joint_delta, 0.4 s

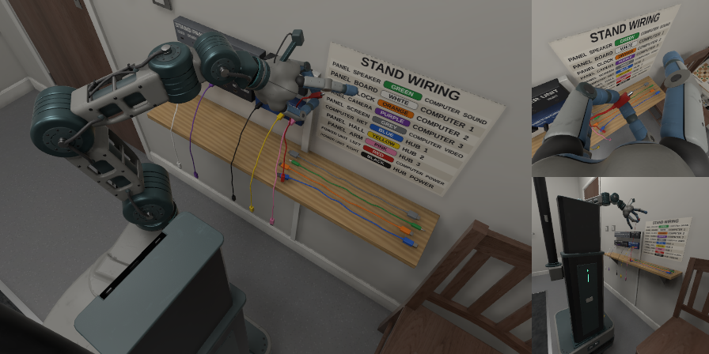R joints 75 53 -24 108 -7 43 135, -131 -503 1172, -43 -68 -59, -40 73 -56, 6, tips 0 -15 153, 97 0 156, 0 10 152, -97 0 156. Torso joints 492. Base. Camera -399 66 1693, 35 -50 -80, -82 -58 0

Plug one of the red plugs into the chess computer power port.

R556489632434521522448494t500515491i500500500m500477484r499500500 B500500500
